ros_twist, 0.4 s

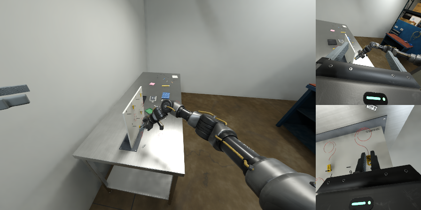R 671 27 161, 19 62 -76, -96 29 0, 14. L 414 290 606, 62 -77 -12, -77 -63 11, 110. Base. Camera 137 -13 734, 81 -12 -58, -15 -99 0

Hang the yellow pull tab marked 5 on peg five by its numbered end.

right_twist: {linear: {x: 0.006, y: 0.016, z: 0.000}, angular: {x: 0.00, y: 0.02, z: -0.02}}
right_gripper: {position: 0.000}
left_twist: {linear: {x: 0.000, y: 0.000, z: 0.000}, angular: {x: 0.00, y: 0.00, z: 0.00}}
left_gripper: {position: 0.110}
cmd_vel: {linear: {x: 0.000, y: 0.000}, angular: {z: 0.000}}
